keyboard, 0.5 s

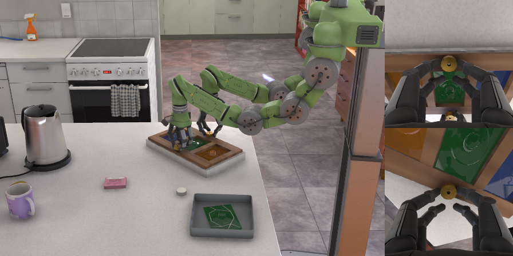R 69 855 1826, 0 100 0, -92 0 38, 28, tips 18 -22 147, 18 22 147, -18 16 145, -18 -15 145. L -58 854 1699, 0 100 0, -64 0 77, 29, tips 18 23 147, 18 -22 147, -18 -14 145, -18 16 145. Base. Camera 918, -1 42 91, 100 1 0

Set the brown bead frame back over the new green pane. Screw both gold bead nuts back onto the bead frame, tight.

R> a17 s3 q56 z9 thumb 0 -4 0 index 0 3 0 middle 0 8 1 ring 0 -8 1 L> a16 w6 q57 z7 thumb 0 3 0 index 0 -4 0 middle 0 -9 1 ring 0 7 1
